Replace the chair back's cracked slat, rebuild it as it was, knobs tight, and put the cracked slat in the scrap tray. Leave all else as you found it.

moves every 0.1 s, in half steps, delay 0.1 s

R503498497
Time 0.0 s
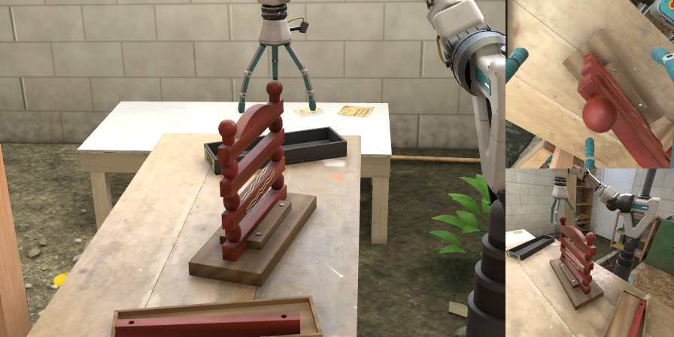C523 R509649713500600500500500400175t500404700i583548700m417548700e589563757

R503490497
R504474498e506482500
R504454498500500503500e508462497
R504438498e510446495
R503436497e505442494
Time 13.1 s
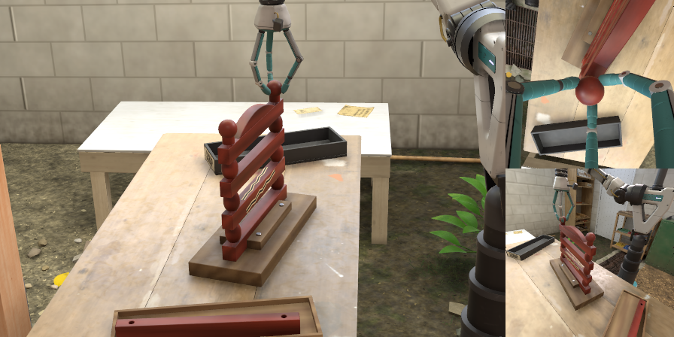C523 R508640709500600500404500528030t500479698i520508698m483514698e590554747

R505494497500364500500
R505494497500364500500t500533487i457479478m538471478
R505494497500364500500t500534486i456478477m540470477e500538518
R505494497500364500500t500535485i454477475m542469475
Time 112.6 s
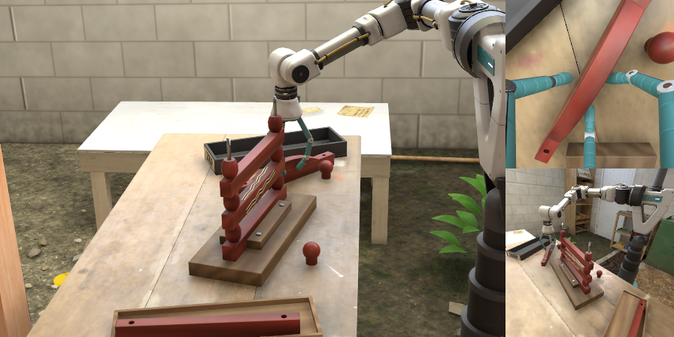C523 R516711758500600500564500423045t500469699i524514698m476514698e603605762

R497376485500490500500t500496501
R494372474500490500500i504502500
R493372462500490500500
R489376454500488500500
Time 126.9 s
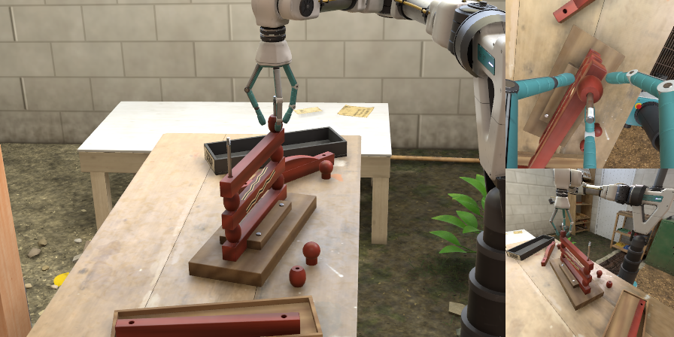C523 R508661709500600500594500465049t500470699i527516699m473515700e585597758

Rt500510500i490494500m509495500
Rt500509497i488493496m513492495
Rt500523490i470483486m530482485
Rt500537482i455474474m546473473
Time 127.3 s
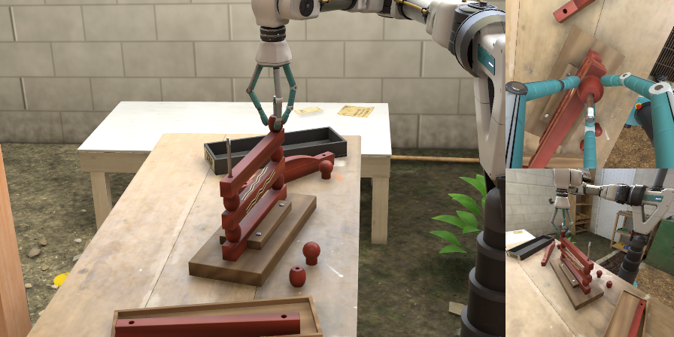C523 R508661709500600500594500465031t500479700i519511700m481511700e585596758

Rt500537483i454473474m546474474
hold
R504496498t500535485
Ri456472474
hold
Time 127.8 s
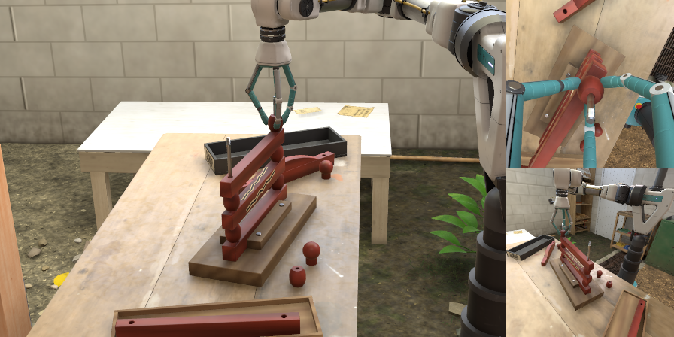C523 R508661709500600500594500465028t500480698i518512699m482510699e585597758

hold
R503472497
R503446497
R503416497
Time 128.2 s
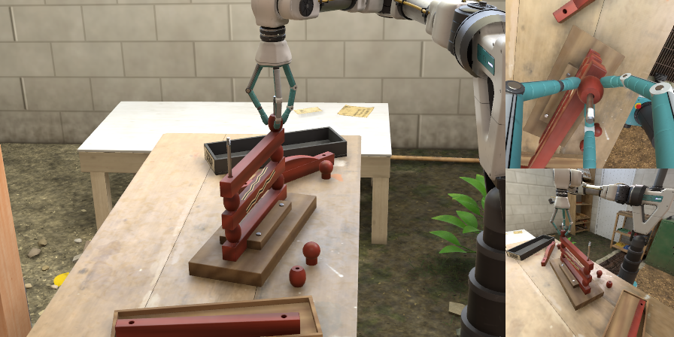C523 R508660709500600500594500465028t500480698i518512699m482510699e585596758

R503400497
R503392497
R500392500i456471475m547475474e487468491
R491404508e487468491
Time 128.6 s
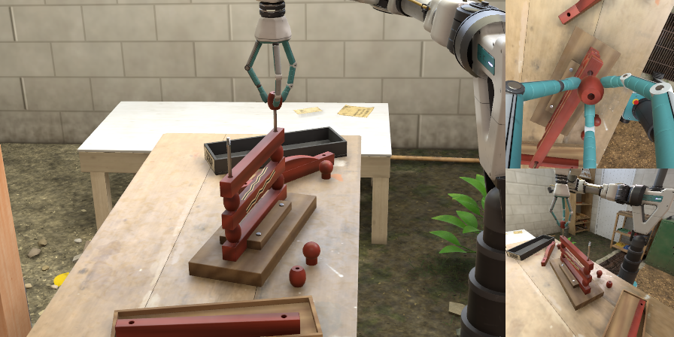C523 R508645709500600500594500465028t500480697i518512699m482510699e583593757

R475428520
R453478539
R435528555
R427568561
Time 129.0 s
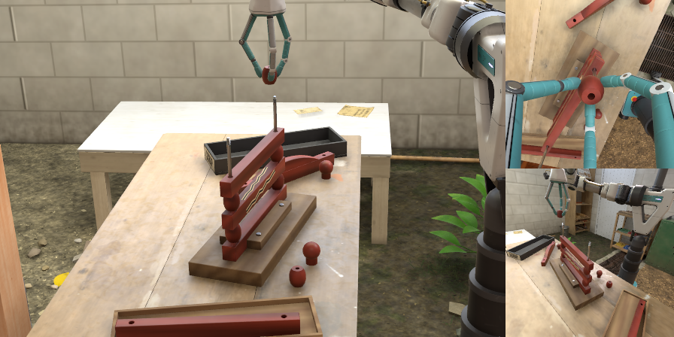C523 R504632712500600500594500465028t500480697i519511699m483511699e580588755

R429588558
R436598553
R442604550
R445610545e478524492
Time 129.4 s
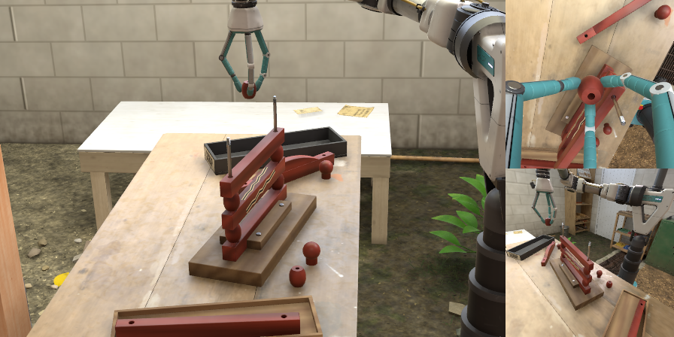C523 R491646723501600499594499465028t500480697i519511699m483511699e575592754

R448612542
R453614539
R455616538
R456616539
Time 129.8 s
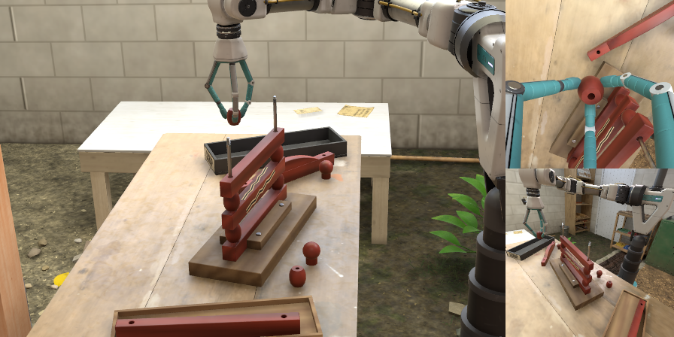C523 R481666731501600500594499465028t500480697i519511699m483511699e571597752

R456616536t500534486i456470474
R460618532e458538475
R468620525
R479620519
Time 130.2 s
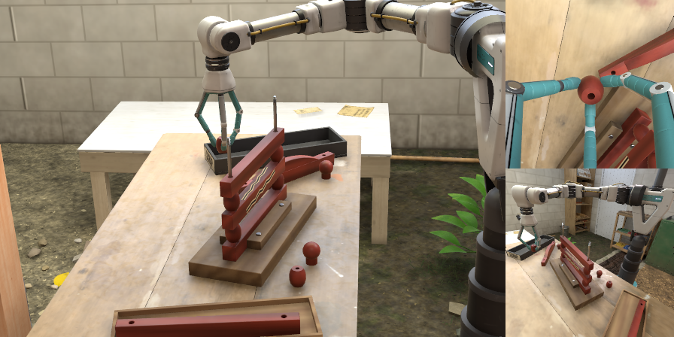C523 R473688738501600500594499465028t500480698i519511699m483511699e564604748

R489616509
R497596503
R501572498
R501548498
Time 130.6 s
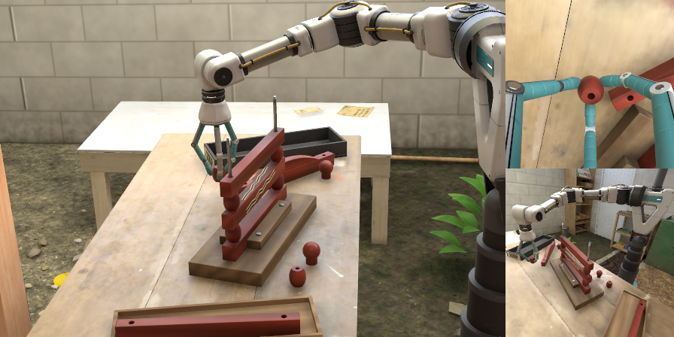C523 R470707741501600500594499465028t500480698i519511699m483511699e559611744

R503532497t500526490i465477482m536480482
R503516497t500509498i487492496m513493496
Rt500499500i500500501m499500500
Rt500499500i501500500m499501500
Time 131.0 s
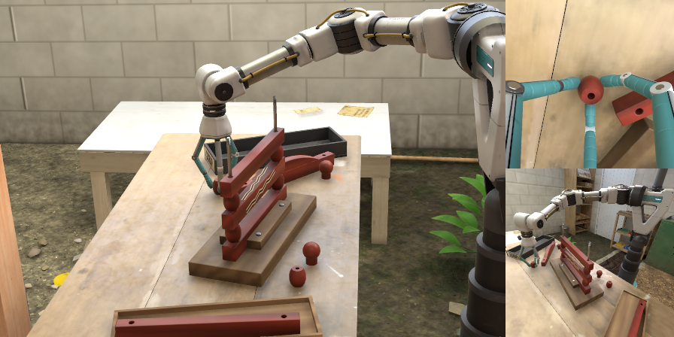C523 R470717741500600500594500465029t500480698i520511699m483511699e558615743

Rt500499500i501501500m499501500
Rt500499500i501501499m499501500
Rt500494500i504502500m494503500
Rt500492501i505502500m493503500
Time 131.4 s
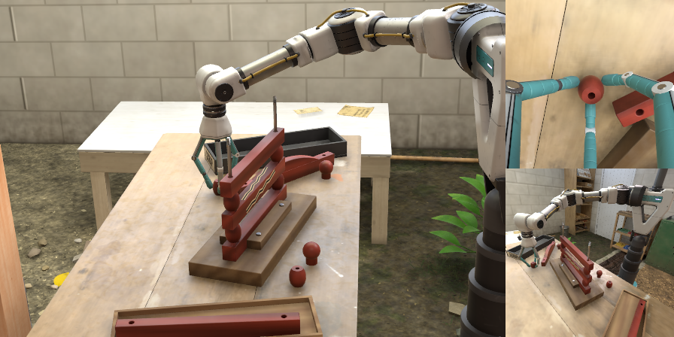C523 R470717741500600500594500465035t500477698i522513699m480512699e558615743

Rt500494501i504502500m495502500
Rt500498501
hold
hold
R501474498t500494500i505503500m494503500e496488499
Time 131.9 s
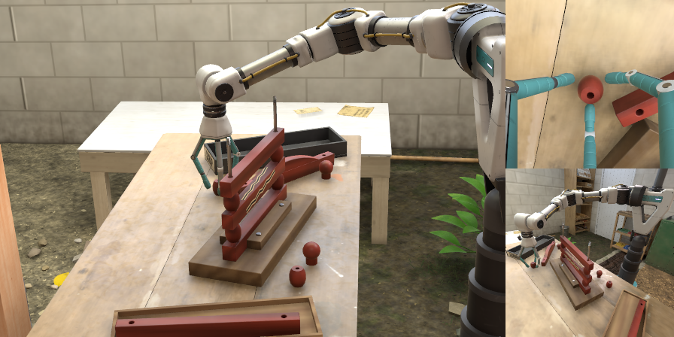C523 R470717741500600500594500465048t500470699i527515699m474515699e558615743

R503448497t500489500i509506500m490506500
R503412497m491505500
R505390491
R509376484
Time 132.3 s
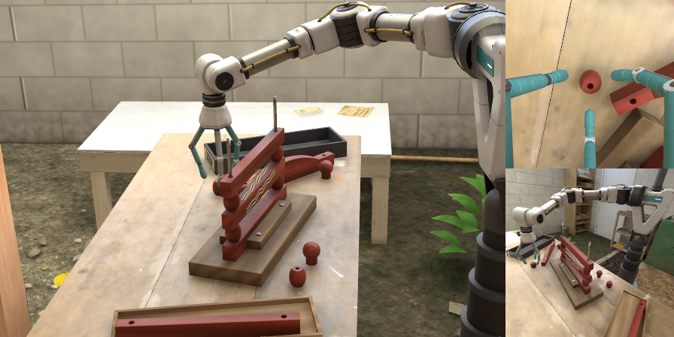C523 R470710741500600500594500465067t500460699i534520699m466520699e559611744

R514376468e515456513
R521378454
R525382443
R526386438
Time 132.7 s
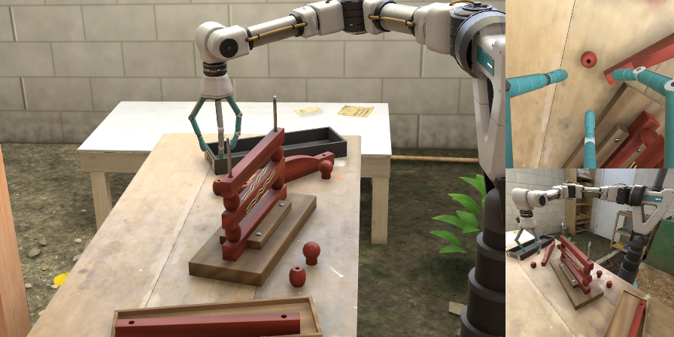C523 R472686735499600500594501465069t500459699i535521699m464521699e563603748

R528386437
R527386434
R529388432e503466500
R531392429e498462496
